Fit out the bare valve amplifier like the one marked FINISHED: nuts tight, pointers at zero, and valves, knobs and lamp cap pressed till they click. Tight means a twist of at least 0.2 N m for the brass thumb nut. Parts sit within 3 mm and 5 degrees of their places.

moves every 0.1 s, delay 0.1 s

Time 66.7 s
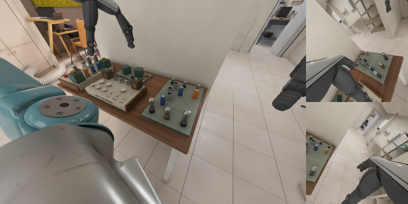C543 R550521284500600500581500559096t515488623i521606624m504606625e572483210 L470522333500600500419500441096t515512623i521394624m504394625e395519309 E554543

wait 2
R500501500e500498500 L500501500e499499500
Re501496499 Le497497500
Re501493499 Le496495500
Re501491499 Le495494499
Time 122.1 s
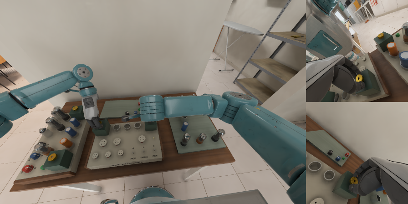C547 R495605326500600500502500600019t515528625i521564626m503560626e567567309 L435605319500600500459500591019t514471624i521435625m504437625e393554283 E494547

R500500500500452500500t500498500i500502500m501502500 L500500500500453500500t500502500i500498500m500498500
R500500499500449500500t500497500i500503500m500503500 L500500499500449499500t500503500i500497500m500497500
R500500499499448501500t500494500i500506500m500510500 L499500499500448499500t501506500i500495500m500495500
R500500500499448501500t500497500i500504500m500510499 L499499500500448499500t501504500i500497500m500495500e471495461
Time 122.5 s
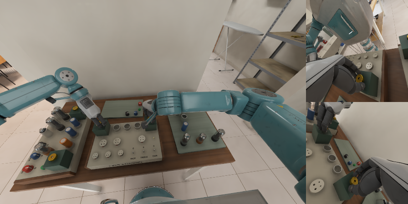C547 R495606325501600500436501577025t515525625i521567626m504564626e586560307 L435606319500600500410499543026t514474625i521432625m504434625e380555269 E494547

R500499501500450501500m501507499 L499499500500450499500
R500499501500454501500m501502499e504480503 L500500500500453499500
R500499502499456501500m500499500 L500501500500455499500
R500499502499456500500 L500500500501456499500
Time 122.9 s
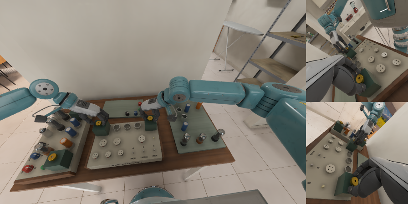C547 R495606325501600501403501525034t515522625i521570626m504572625e589554307 L435605319499600500402499481032t515477625i521429625m504429625e372552258 E494547

R500500500500455500500m500499500 L500500500501456499500
R500500500500455500500 L500500499500456499500
R500500500500456500500t501502500i500499500m500499500 L501499499500457499500t500498500e499507493
R500500500500455500500t501507500i500494500m500495500 L501499500500455500500t500493500i500504500m500505500e503516501
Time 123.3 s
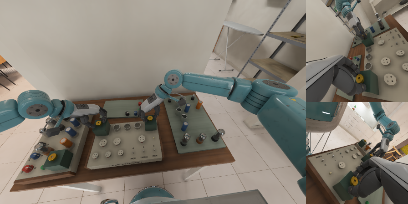C547 R495605326501600500407501462033t515522625i521570626m504571625e581555309 L434606318500600500432500427032t515477625i521429625m504429625e369550249 E494547

R499500500500452500500 L500500501500451500500t500494500
R499500500500450500500t500506500i500494500m500495500 L499500501501449500500t500494500i500505500
R500500500500449499500t500505500i500494500m500495500 L499500501501448500500t500495500i500505500m500505500
R500500500501464499500t499501500i500499500m500495500 L500499501501464500500t500501500i500505500m500505500
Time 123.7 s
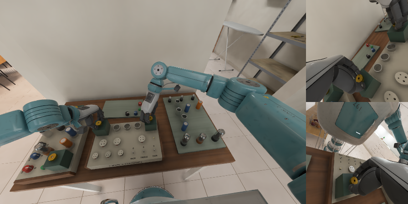C547 R495605326499600500460499408022t516528625i521565626m504565625e558555313 L435606318500600500503500400022t515471625i521434625m504434625e374560256 E494547

R500500500501488499500t499500499m500494500e488494501 L500499501500488500500i500499500m500505500
R500501500501515499500m500494500 L500500501499515501500t501500499m500505500
R500500501501536499500t500504499i500497499m500499500 L500501500499536501500t501495499i500502500m500500499
R501500501500547500500t501510498i499493498m500498498e548505496 L500500499500547500500t501490498i500507499m500501499
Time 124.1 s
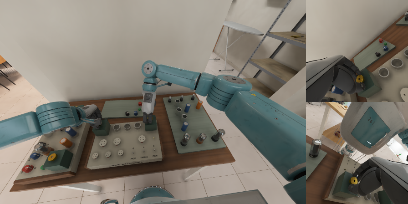C547 R495605325500600500473500404021t515527625i522565626m504561626e557554313 L435605318500600500515500401022t514473625i521434625m504439626e374560257 E494547

R502500501500550500500t502516496i499490497m500497497 L500500499500550500500t501485496i500510497m500502498
R501500500500550500500t503519495i499487496m500495497 L500500500500548500500t501483495i499512496m500505498
R501500500500548501500 L500500501500546499500t500484495
R501500499500546501500e536494490 L500499501500545499500
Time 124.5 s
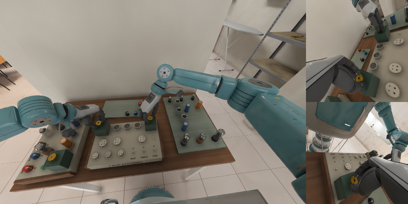C547 R495605326501600501418501443017t514530624i521564626m504560625e576555311 L435606318499600499449499414018t515470624i522436625m504438625e369554248 E494547

R500500499500545501500 L500499501501545500500
R500500499500545501500t505517495 L500500500501545500500
R500500499500545501500e515500494 L500500500500545500500
R500500499500545501500 L500499500499545500500
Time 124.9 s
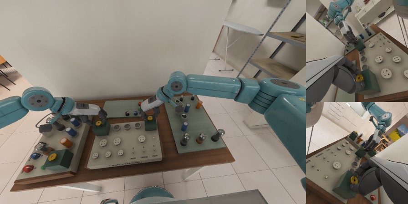C547 R495606326501600500400501505017t513530624i522564626m504560625e588553308 L435606319500600501408500462017t515470624i521436625m504439625e371554253 E494547

R500500499500547501500 L500499500499547501500e520504535
R499500499501549500500 L500500500500550501500
R499500499501551500500 L500499500500551501500
R499500499501552501500 L500499500500552501500t499485496m501505498
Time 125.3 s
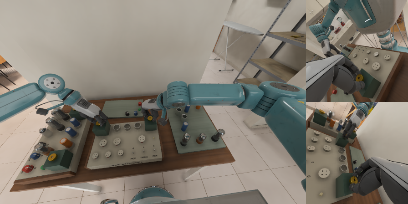C547 R496606326501600500425501566017t514530624i522564626m504560625e587556307 L435606319501600501404500528017t515470624i521436625m504438625e379557267 E494547

R499500499501552501500 L500500500499552501500e532497535
R498499499501552500500t504516495m501496499 L500499500499552501500t499486496e530490532
R498499500501537500500t502508498i499494498m500498499 L500499500500536502500t500493498i500505499m500502499e520487521
R498500500501512500500t500499500i500501500m499500500 L500499499500512502500t501500500i500499500m499500500
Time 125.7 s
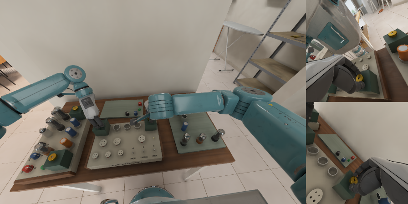C547 R496605326500600499489501599017t514530624i522564626m504560625e571563310 L435606319502600500448501585018t515470624i521436625m504438625e391556281 E494547

R499500500501485500500m500501500 L500500499500486501500t500501500i500499500m500499500
R499500500500464500500t501499500i500502500m500502500e533488498 L499500499500464501500t500501500i500498500m500498500
R499500500500452500500t501498500i500502500m501503500 L499500500500452501500t500501500i500498500m500497500
R500499500500449501500t500497500i500503500m500503500 L499500500499449500500t501503500i500497500m500497500e469499467
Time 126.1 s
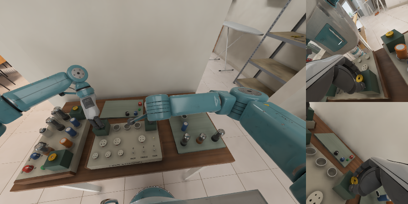C547 R495606326501600500477500597021t514528625i522566626m503562625e574562309 L435606319500600501438499578022t515472625i521434626m504437625e389555279 E494547

R500499500500449501500t500494500i500505500m500508500 L499500500500449499500t501506500i500496500m500494500
R500499500499449501500t500496500m500508500 L500500499500449499500t500505500
R500499500499451501500m500506500e515478498 L500500499500451499500t500503500
R500499501500454501500 L499500499500454499500
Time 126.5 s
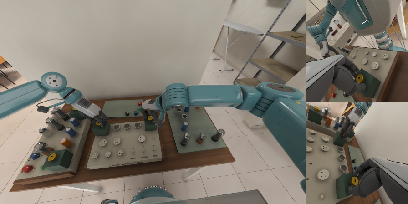C547 R495606325502600500417501556031t515523625i521570626m504569625e588556307 L435605319500600500401499516031t515477625i521430626m504431625e377554265 E494547

R500499502500456501500t500501500 L499500500500456499500
R500500501499457501500 L500500500500456499500
R500499501500456501500 L501500499500456500500
R500500500500456500500 L501500499500456500500
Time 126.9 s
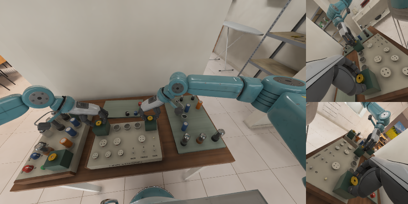C547 R495605326501600500400501495033t515523625i521571626m504571625e587552308 L434606319500600500412500453033t515477625i521429626m504430625e370551252 E494547

R499500499500456500500 L501500499500457499500e498506492
R499500499500455500500t500506500i500494500m501495500 L500500500500456499500t500493500i500506500m500505500e502516498
R500500500500452500500 L500500501501452500500
R500500500500449499500t500506500i500494500 L500499501501449500500i500506500
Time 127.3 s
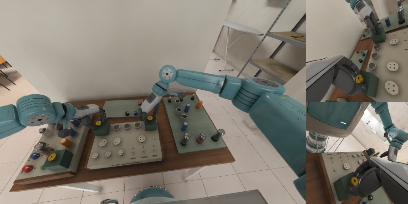C547 R495605325500600500423500436031t515524625i521570626m504570625e574554311 L435606318500600499457499410031t515476625i521430626m504431625e369554249 E494547

R500501500501448499500t500505500i500494500m500495500e447492505 L500499501501448500500t500495500i500507500m500505500
R499500500501462500500t500500499i500494499m500495500 L499499501501461500500t500500499i500502499m500505500
R499500500501486499500t500500499i500499499 L499500501500485500500i500501499m500505500
R500500500501513499500m500495500 L500500500499512501500t501500499m500505500
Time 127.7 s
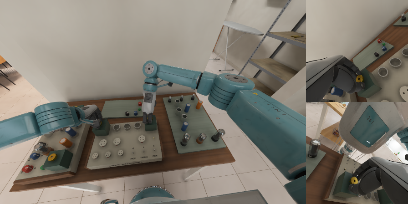C547 R495605325499600500479499402021t515528625i522564626m504564625e556552313 L435605318501600501522501402021t514472625i521436626m504437625e375562258 E494547

R501500501501535499500m500495500 L500501500499535501500t501495499i500503499m500500499e484482477
R501500501500546500500m500498500 L500501499500547500500t501489498i499508498m501501499
R501500501500549500500t501506499i499496499m500499499e549501494 L500500499500549500500t501484496i499511497m501503498
R501500501500549500500t502512497i499492498m500497498 L500500500500548500500t500484496i499512497m501505498
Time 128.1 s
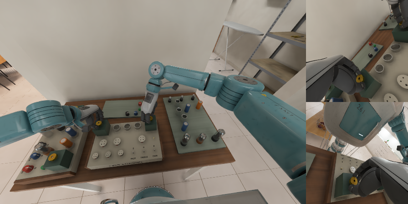C547 R495606326500600501444501417021t515527624i522564625m504560626e566554313 L435606318500600500484500401019t516471624i521436625m504439625e371557252 E494547

R501500501500548500500t502517495i499490497m500495497 L500500500500547499500
R501500500500546501500t502515496 L500500500500545499500
R501500500500544501500i499489497m500494497 L500500500500544500500i499512496
R500500500500543501500 L500500500500544500500
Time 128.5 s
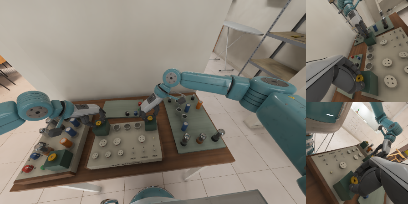C547 R495606326501600500404501471018t515529624i521564625m504561625e583553309 L435606318500600500426500433018t515470624i521436626m504439625e369553249 E494547

R500500500500543501500 L500500500500543500500
R501500499501543500500t501514496 L500500500501543500500
R500500499501544500500 L500500500500545500500
R500500500500548500500 L499500500500548500500e522503535
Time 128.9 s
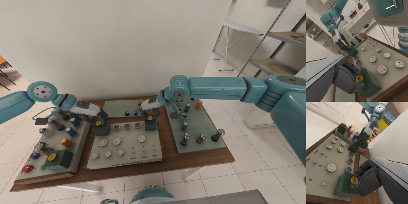C547 R495606325501600500405501532018t515529624i521564625m504561625e589550307 L435606318500600500401500489018t515470624i521436625m504439625e374556258 E494547

R500500500500550501500 L500500500500550501500
R500500500501551500500 L500500500501551501500
R500500500501552500500 L500500500500551501500
R500500500500552500500 L500500500500551501500e530493531
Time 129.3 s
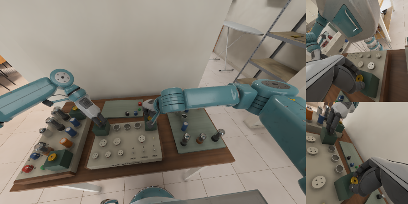C547 R495605326500600500449500586018t514529624i521563625m504561625e582556309 L435606318501600500418500557018t515470624i521436625m504439625e384557273 E494547

R500499500500544500500 L500500500500544501500e523485524
R500500499501525499500 L499499500500525500500t500487496i500510497
Lt500489497m500504499
R500499499500501499500t502511498i500493498m501496499 Li500509497
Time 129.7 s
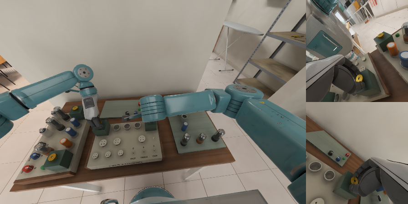C547 R495605326499600500505500600018t514529624i521563625m504561625e567561311 L435606318501600500463500593018t515470624i521436625m504439625e394554283 E494547

Rt502510498 Lt501488497m500505498
Rt501508498i500494498m500497499 Lt501489497i499509498m500505498
R499500500500496500500t500504499i500497499m500498499 L500500500500496501500t500495499i500504499m500502499
R499500500500491500500t499500500i499500500m500500499 L500500500500491501500t500501500i500499500m500499500
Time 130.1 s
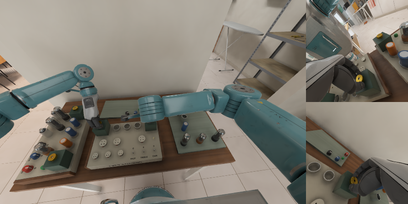C547 R495605326500600500506500600018t515529624i522563625m504561626e566561311 L435606318501600500464500593018t514470624i522436625m504438625e394554283 E494547

R500500500500477500500t500499500i499501500m500501500 L500500500500476500500
R500501500499460500500t500498500i500502500m500502500e536488496 L500501500501460499500t500502500i500498500m500498500
R500501500499451500500i500502500m500502500 L500500500501451500500t501502500i500498500m500498500
R500500500500449500500t500496500i500504500m500505500 L500500500500449500500t501505500i500496500m500495500e469499466
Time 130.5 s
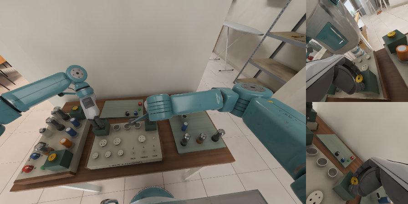C547 R495606326501600500465500594023t515526624i521565625m504563625e579557309 L435606319500600501429499570022t513473624i522434626m504436626e385555275 E494547

R500499500500449500500i500505500m500507500 L500500500500449499500t501505500i499495500m500493500
R501500500499450501500e523482494 L500500499500450499500t501503500
R501500500499453501500m500504500e513478498 L500499500500453499500
R500499501500457501500 L500500500501457499500
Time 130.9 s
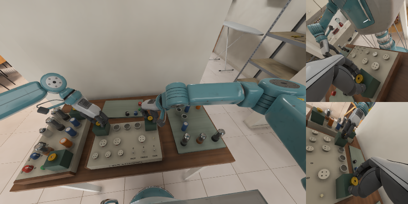C547 R495606325501600500412501547032t515523624i521570625m504570625e589550307 L435606319499600500400499505033t515477624i521429626m504429626e374553261 E494547

R500499502500459501500 L500500500501459499500
R500499501499458501500 L500500500500458499500
R500500500500457501500 L500500499500458499500
R499500500500457500500 L501500499501458499500
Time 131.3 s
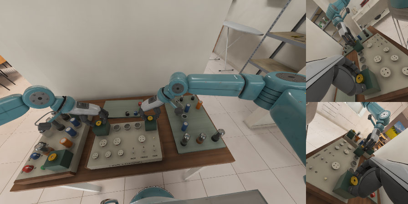C547 R496606326501600500400501495033t515523624i521571625m504571625e587549308 L435606319499600500412499453033t515477624i521429626m504429626e370552253 E494547

R499500500500457500500 L501500499500457499500e498506491
R499500500500455500500t501506500i500495500m500495500 L500500500500455499500t500494500i500506500m500506500e502515498
R500501500500452500500 L500499501500452500500
R500500500500450499500t500506500i500495500m500495500 L500499502501450500500t500494500i500506500m500506500
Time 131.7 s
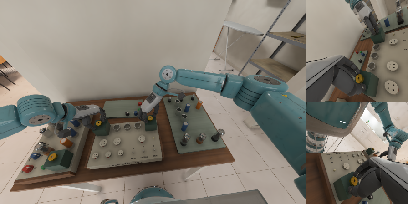C547 R495606326500600500422500437031t515524624i521570625m504570625e575553312 L435606318500600499456499410031t515476624i521430626m504430626e369554249 E494547

R500500500501449499500t500505500i500495500m500495500e448493504 L500499502501448500500t500495500i500506500m500506500
R499500500501460500500t500499500i500495500m500495500 L500499501501459500500t500501500i500501500m500506500
R499500500500483499500i500499500m500495500 L500499500500483500500m500506500
R501500500501510499500m500495500 L500500500500510501500t502495499i500504499m500501499
